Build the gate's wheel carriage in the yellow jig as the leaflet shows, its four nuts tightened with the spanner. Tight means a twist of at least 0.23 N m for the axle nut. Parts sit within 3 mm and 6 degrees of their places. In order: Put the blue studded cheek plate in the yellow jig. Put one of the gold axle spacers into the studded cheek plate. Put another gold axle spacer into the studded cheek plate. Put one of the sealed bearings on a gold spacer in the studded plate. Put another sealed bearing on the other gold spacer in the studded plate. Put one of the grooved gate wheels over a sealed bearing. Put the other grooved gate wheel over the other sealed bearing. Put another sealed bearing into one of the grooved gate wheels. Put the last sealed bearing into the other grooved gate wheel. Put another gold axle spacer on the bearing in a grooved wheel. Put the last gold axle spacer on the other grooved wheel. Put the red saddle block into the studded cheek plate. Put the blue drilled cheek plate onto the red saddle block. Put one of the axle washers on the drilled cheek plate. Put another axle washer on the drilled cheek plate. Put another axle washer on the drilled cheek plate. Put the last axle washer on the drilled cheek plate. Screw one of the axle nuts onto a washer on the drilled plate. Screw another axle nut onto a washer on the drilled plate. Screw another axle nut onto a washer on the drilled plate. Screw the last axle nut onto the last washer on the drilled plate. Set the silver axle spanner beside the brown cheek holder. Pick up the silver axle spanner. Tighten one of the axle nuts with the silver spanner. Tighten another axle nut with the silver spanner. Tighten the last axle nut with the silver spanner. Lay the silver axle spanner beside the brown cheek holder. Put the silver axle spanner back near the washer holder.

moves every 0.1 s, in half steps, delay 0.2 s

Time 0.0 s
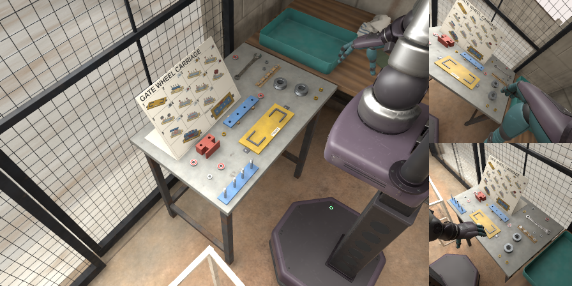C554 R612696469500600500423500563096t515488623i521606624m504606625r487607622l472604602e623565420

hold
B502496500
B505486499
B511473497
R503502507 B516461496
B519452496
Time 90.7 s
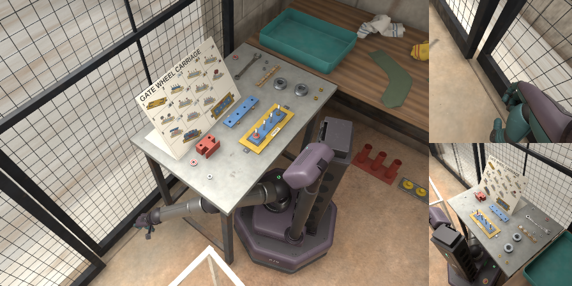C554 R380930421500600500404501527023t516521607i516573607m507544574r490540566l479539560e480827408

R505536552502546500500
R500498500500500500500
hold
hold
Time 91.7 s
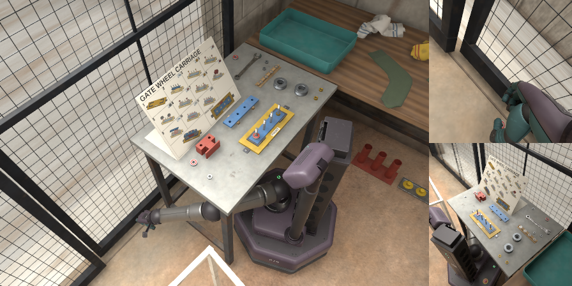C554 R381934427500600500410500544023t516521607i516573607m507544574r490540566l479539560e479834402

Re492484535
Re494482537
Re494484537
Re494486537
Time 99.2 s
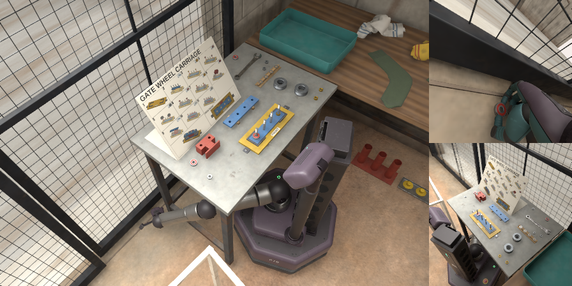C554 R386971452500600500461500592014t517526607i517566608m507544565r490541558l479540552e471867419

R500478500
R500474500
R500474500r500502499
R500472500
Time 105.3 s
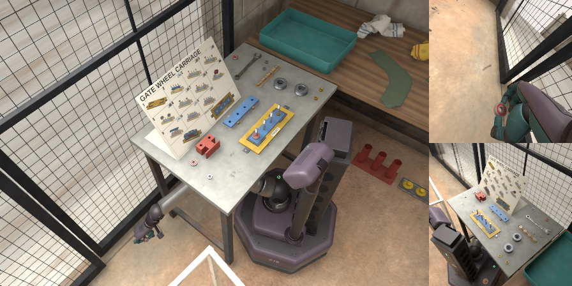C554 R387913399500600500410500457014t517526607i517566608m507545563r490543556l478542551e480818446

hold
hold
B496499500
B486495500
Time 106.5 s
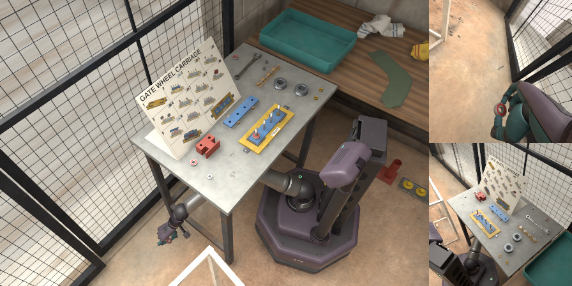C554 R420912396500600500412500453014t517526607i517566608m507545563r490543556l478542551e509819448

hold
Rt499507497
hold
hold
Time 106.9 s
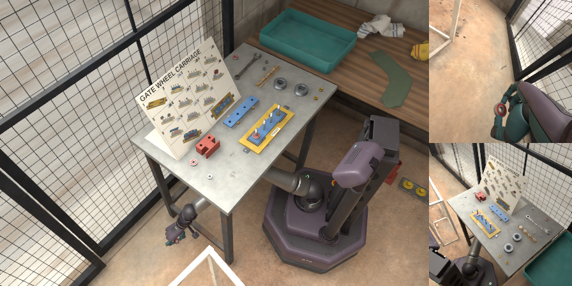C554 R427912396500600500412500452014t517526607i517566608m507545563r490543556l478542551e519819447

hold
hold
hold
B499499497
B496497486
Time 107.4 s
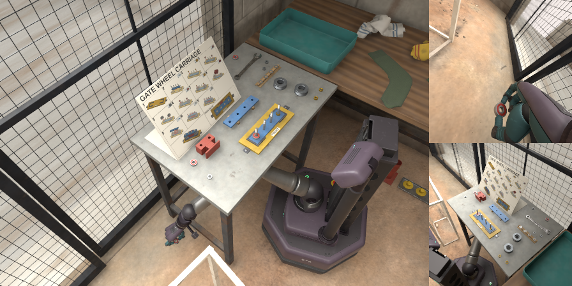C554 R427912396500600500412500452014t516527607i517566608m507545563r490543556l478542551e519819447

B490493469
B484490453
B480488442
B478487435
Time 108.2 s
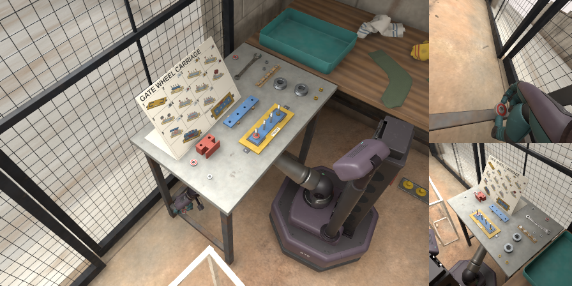C554 R437912442500600500403500474014t516527607i517566608m507545563r490543556l478542551e539819470

B490494468
B496497485
Rt501506497
hold
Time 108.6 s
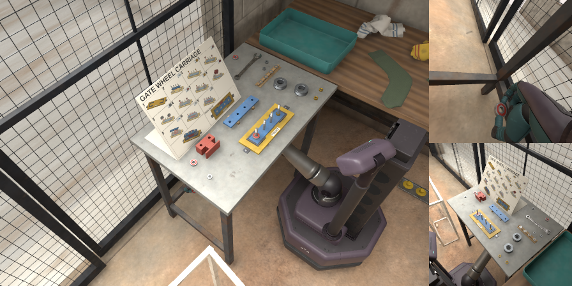C554 R448912466500600499401500488014t516527607i517566608m507545563r490543556l478542551e553819482

hold
hold
hold
R511524496500506500500
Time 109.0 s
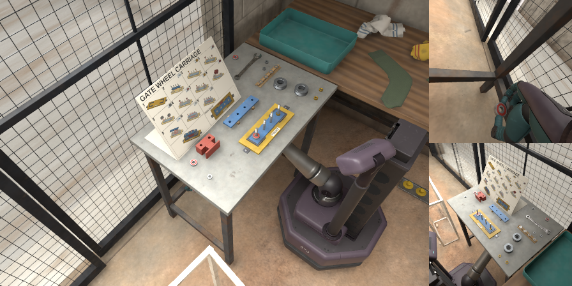C554 R449912469500600500401500489014t517526607i517566608m507545563r490543556l478542551e554819482

R521554494500510500500
R532580489500516500500
R541592487502518500500
R550594480502520500500
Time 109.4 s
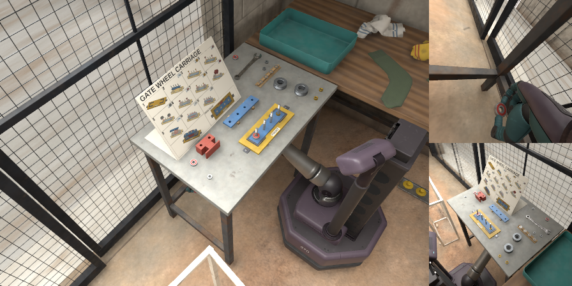C554 R451918468500600500400500493014t517526607i517566608m507545563r490543556l478542551e553819481

R561590476502522500500
R572578472500522502500
R580566469500522502500
R587554466500522500500
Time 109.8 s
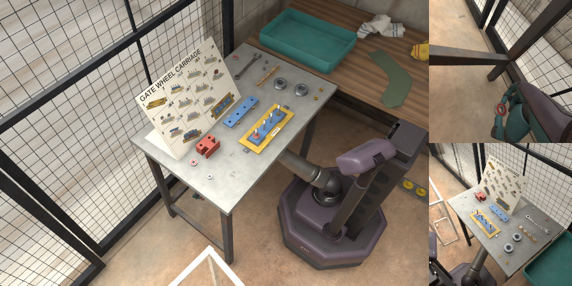C554 R458932465501600500400501503014t517526607i517566608m507545563r490543556l478542551e548818469

R592546463502522500500
R596540462502520500500
R597536458502520500500
R594532451500518500500
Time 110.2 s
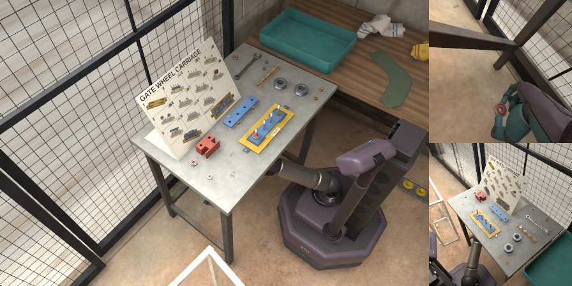C554 R475944458500600500402500518014t517526607i517566608m507545563r490543556l478542551e544816447

R591526443500518500500
R584518433500516500500
R578512422502514498500
R573506415502510498500
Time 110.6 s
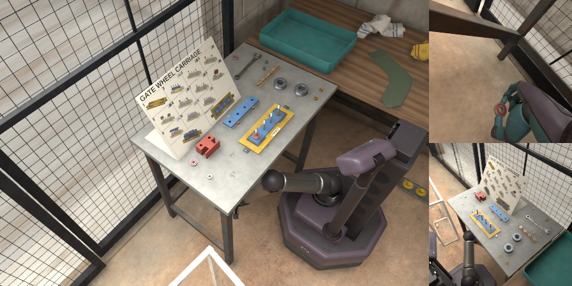C554 R489949451499600500404500527014t517526607i517566608m507545563r490543556l478542551e545817426

R568500410500510498500
R566496410500508500500
R563496405500506500500
R561496405500500500500
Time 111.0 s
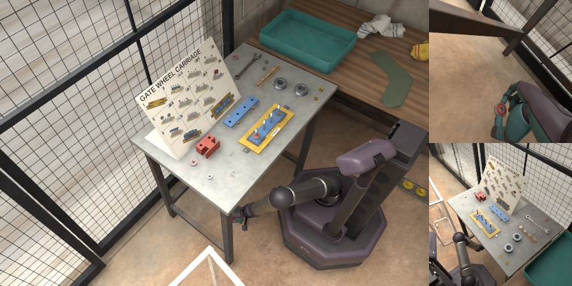C554 R504951435500600500406500535014t517526607i517566608m507545563r490543556l478542551e552818406

R559496403500494500500e579504406
R557494402500486500500
R554494400500478500500
R548494399500470500500
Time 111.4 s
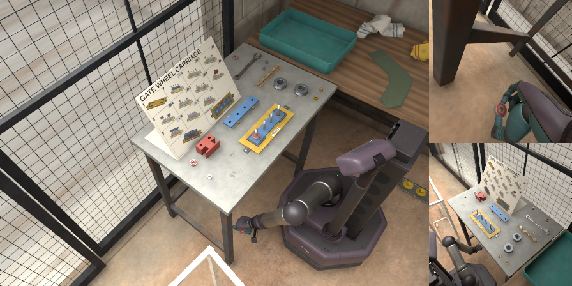C554 R513950421500600500406500535014t517526607i517566608m507545563r490543556l478542551e564818389

R544494398500462500500
R542494398500458500500
R540494399500454500500
R540494399500452498500
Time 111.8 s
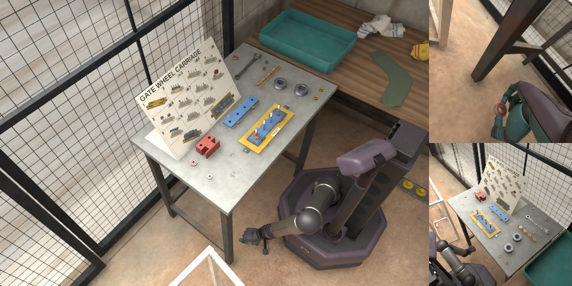C554 R523949401499600501401499517014t517526607i517566608m507545563r490543556l478542551e575817379

R540494399498452500500
R540492399498452500500
R540494399498454500500e511484504
R536494407500456500500e505486509
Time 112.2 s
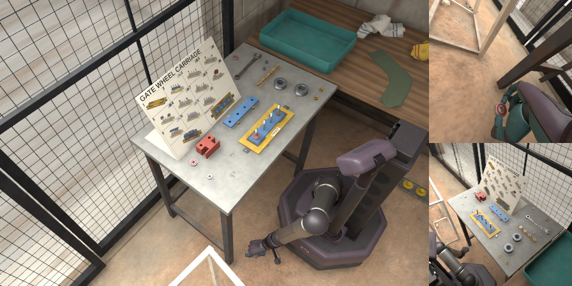C554 R529949384500600500401500489014t517526607i517566608m507545563r490543556l478542551e582814377

R530494420500462500500e494486513
R519494446500474500500e490490512
Re490494509
hold
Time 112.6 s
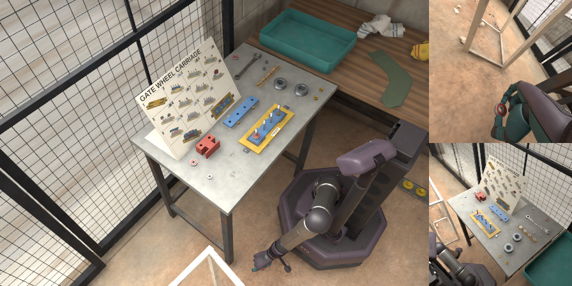C554 R536948368500600501407500464014t517526607i517566608m507545563r490543556l478542551e584812377

R500500498498500500500
hold
hold
R500498502
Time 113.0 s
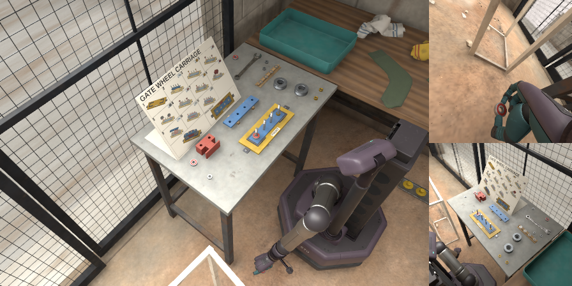C554 R536948366500600500408500461014t517526607i517566608m507545563r490543556l478542551e583811378

R500492502
R502486500e502488500
R500476500e502480498
R500468500e501470496
R500462500e498464498
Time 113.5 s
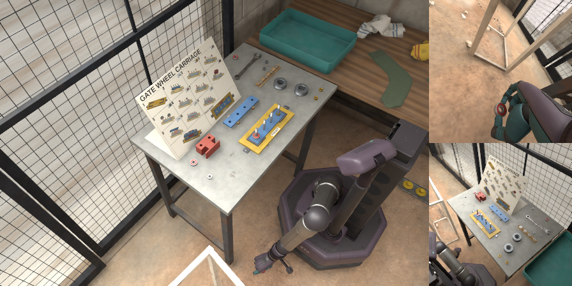C554 R536947366500600500408500461014t517526607i517566608m507545563r490543556l478542551e583810379

R500456500e498456498
R500448500e500450500
R500440500e504442503
R500436500e505438505
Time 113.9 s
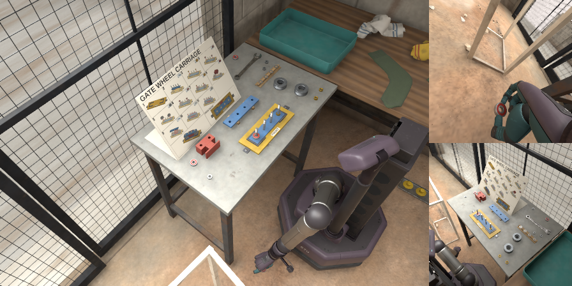C554 R536942366500600500408500461014t517526607i517566608m507545563r490543556l478542551e583804379

R500440500e504442503
R500442500e502446502
R502446500e500448500
R502448500e500448500
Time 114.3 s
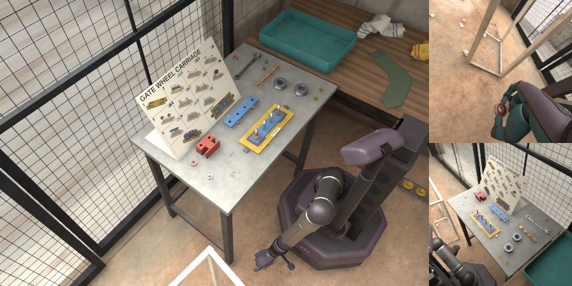C554 R536930366500600500408500461014t517526607i517566608m507545563r490543556l478542551e583794379

R500448502e500450500
R500450502e500452500
R500450502e500452500
R500452500e498454498
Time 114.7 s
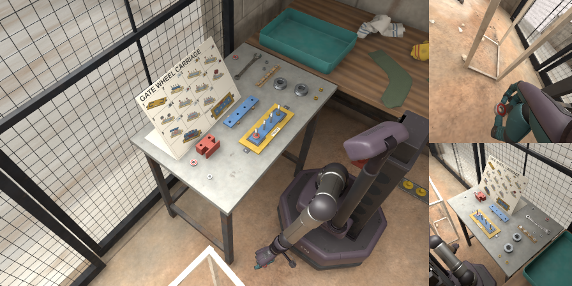C554 R536922366500600500408500461014t517526607i517566608m507545563r490543556l478542551e583785379

R500448500e498450498
R500446500e500446500
R500446500e500448500
R500448500e500450500
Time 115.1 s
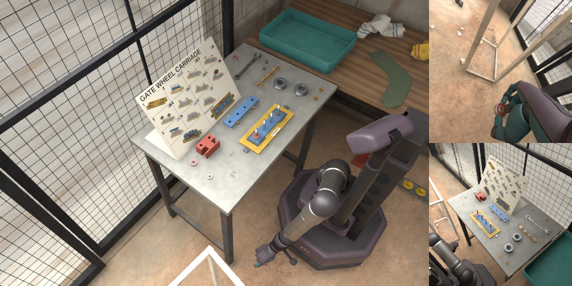C554 R536913366500600500408500461014t517526607i517566608m507545563r490543556l478542551e583776379

R500448500e500450500
R500448500e500450500
R502448500e500450500
R502450500e500452498
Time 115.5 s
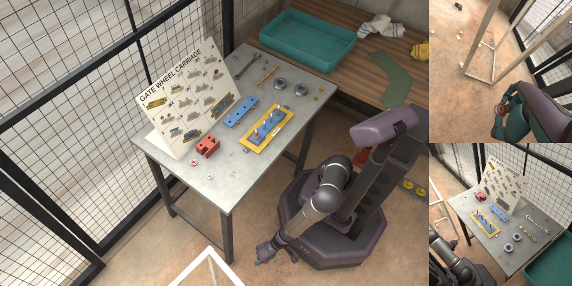C554 R536904366500600500408500461014t517526607i517566608m507545563r490543556l478542551e583767379

R502450500e500452498
R500450502e498452498
R500446502e500448500
R500446502e500448500
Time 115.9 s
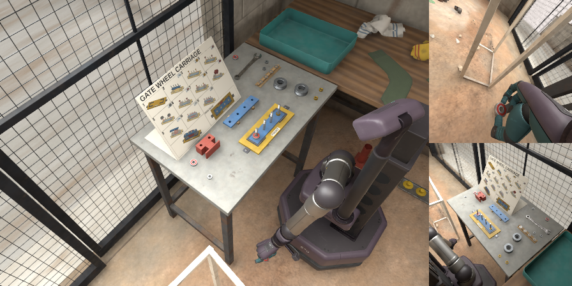C554 R536895366500600500408500461014t517526607i517566608m507545563r490543556l478542551e583758379

R500448500e500450500
R500450500e498452500
R500450500e498452498
R500448500e498450498
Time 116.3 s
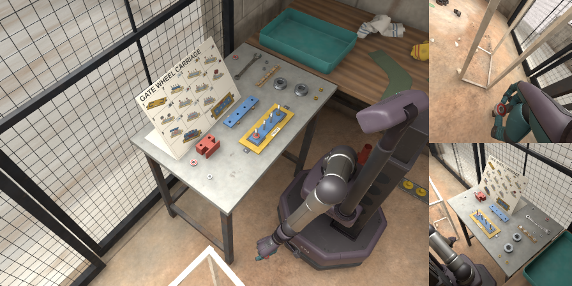C554 R536886366500600500408500461014t517526607i517566608m507545563r490543556l478542551e583750379

R500446500e498448498
R500442500e500444500
R502444500e500446500
R502446500e500448500
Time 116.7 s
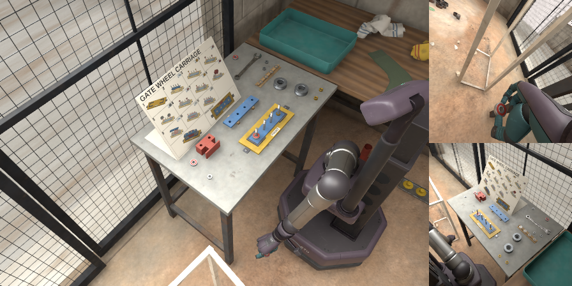C554 R536877366500600500408500461014t517526607i517566608m507545563r490543556l478542551e583741379

R502446500e500448500
R500446502e500448500
R500446502e500448500
R500446502e500450500
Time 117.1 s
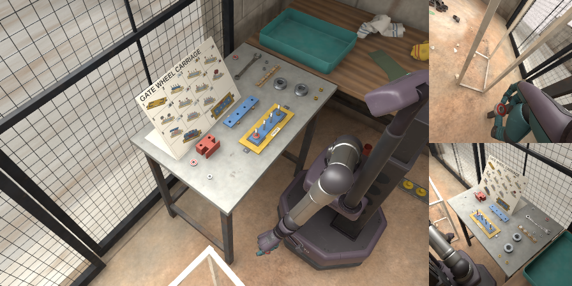C554 R536868366500600500408500461014t517526607i517566608m507545563r490543556l478542551e583731379

R500448500e500450500
R500448500e500450500
R502450500e500452498
R502452500e498454498
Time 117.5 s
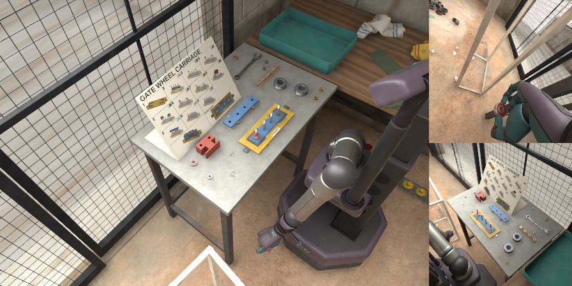C554 R536859366500600500408500461014t517526607i517566608m507545563r490543556l478542551e583722379

R502460502e495460495
R500468500e493468495
R500476500e497476495
R500482500e498484498
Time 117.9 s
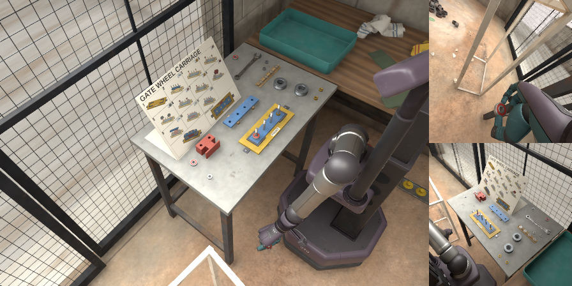C554 R536851366500600500408500461014t517526607i517566608m507545563r490543556l478542551e583714379

hold
hold
hold
Rt501506498i501491496
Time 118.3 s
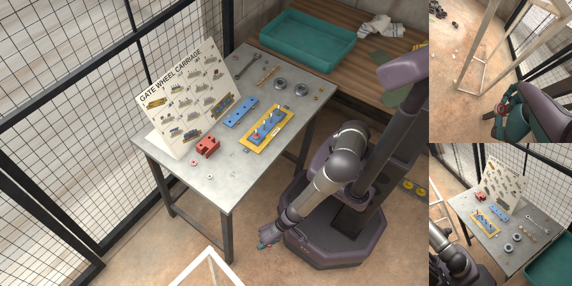C554 R536848366500600500408500461014t517526607i517566608m507545563r490543556l478542551e582711379

R502496502
R502490502e500494500
R500484500e500486500
R500474500e500478498
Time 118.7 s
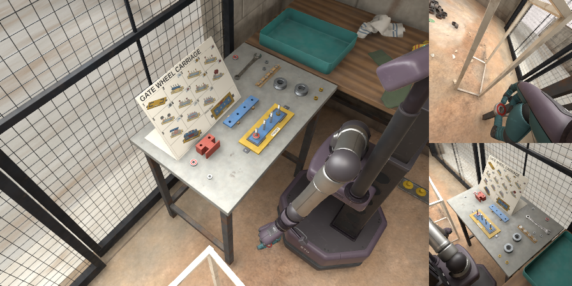C554 R536848366500600500408500461014t517526607i517566608m507545563r490543556l478542551e582711379

R500468500e500470498
R502460502e500462498
R502452502e500454500
R500444500e502446502
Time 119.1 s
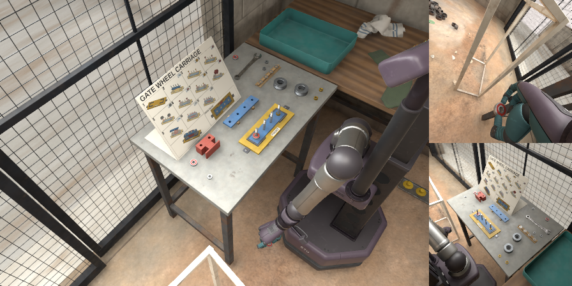C554 R536843366500600500408500461014t518526607i517566608m507545563r490543556l478542551e583707379

R500438500e503440505
R500438500e503440505
R502440502e504442503
R502444502e502446500
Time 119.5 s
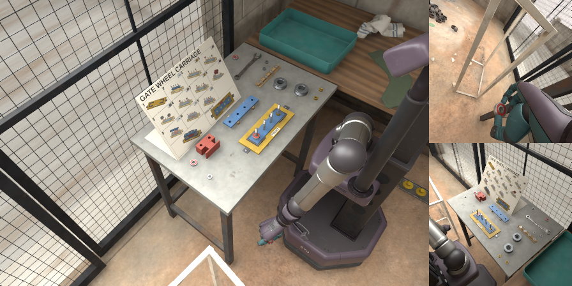C554 R536834366500600500408500461014t518526607i517566608m507545563r490543556l478542551e583698379

R502446502e500448500
R500448500e500450498
R500448500e500450500
R500450500e500452500
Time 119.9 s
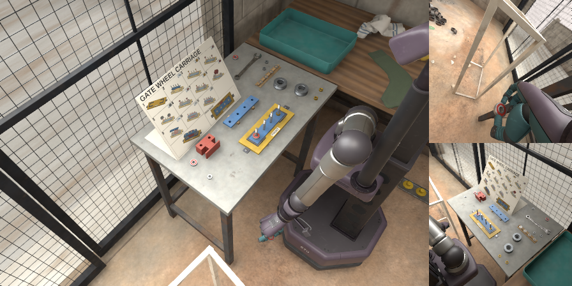C554 R536824366500600500408500461014t518526607i517566608m507545563r490543556l478542551e583689379

R500450502e500452500
R502450502e498452498
R502448502e498450498
R502444500e500446500
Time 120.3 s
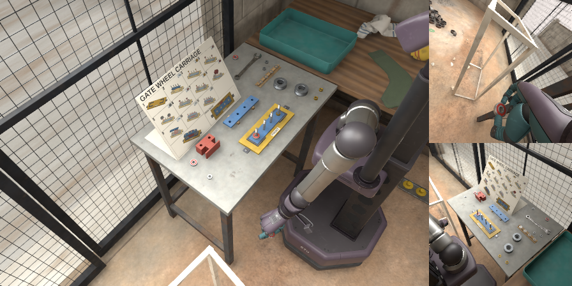C554 R536816366500600500408500461014t518526607i517566608m507545563r490543556l478542551e583680379

R500446500e500448500
R500446500e500450500
R500448502e500452498
R500448502e498452498
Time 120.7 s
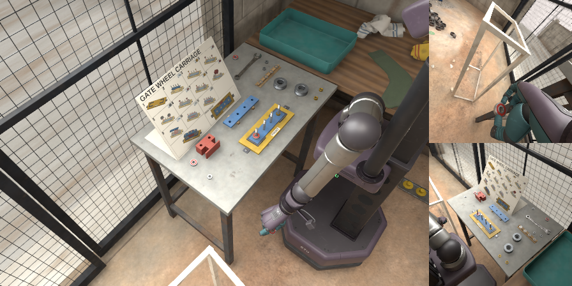C554 R536807366500600500408500461014t518526607i517566608m507545563r490543556l478542551e583671379

R502446502e500448500
R502446500e500448500
R502448500e500450500
R502448500e500450500
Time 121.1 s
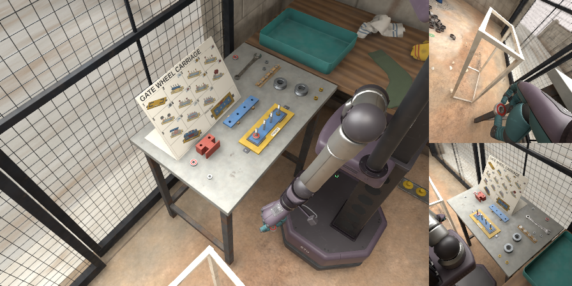C554 R536797366500600500408500461014t518526607i517566608m507545563r490543556l478542551e583662379

R500450500e500452500
R500450502e500452500
R500450502e500452500
R502450502e500452500
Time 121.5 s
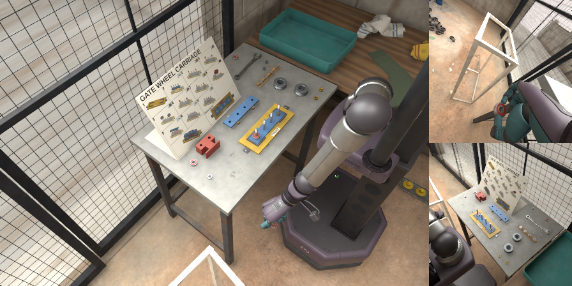C554 R536789366500600500408500461014t518526607i517566608m507545563r490543556l478542551e583653379

R502450502e500452498
R502452502e498454498
R500450500e498452498
R500448500e498450500
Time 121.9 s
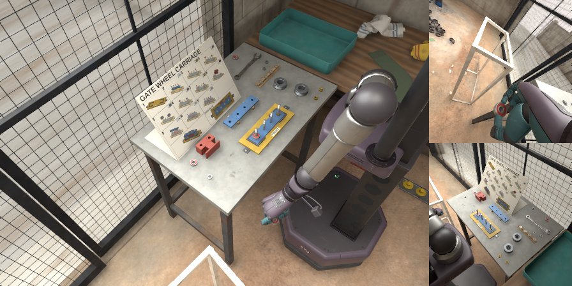C554 R536780366500600500408500461014t518526607i517566608m507545563r490543556l478542551e583645380

R500446500e500448500
R502446502e500450500
R502448502e500450498
R502448502e500450498
